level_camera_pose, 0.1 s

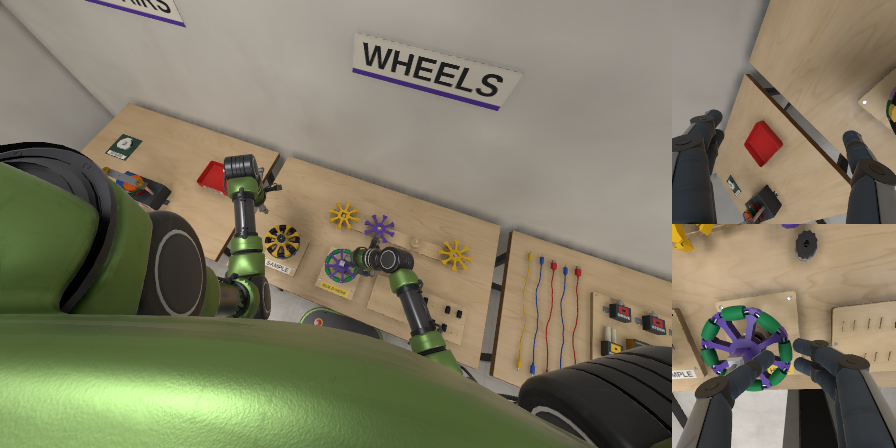R 79 918 238, -10 99 5, 91 11 -40, 20, tips 0 -19 145, 12 18 147, -12 18 146. L -263 817 490, -8 83 55, 12 56 -82, 126, tips 0 75 145, 12 -74 147, -12 -74 147. Base. Camera 1033, 0 91 40, 100 0 0
R520730310490599505591511460020t500500500i500500500m500500500 L434704372492583555512556418126t500500500i500500500m500500500 B500500500

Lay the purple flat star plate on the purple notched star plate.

R521729312491600505591510459023t500498500i500502499m500502500
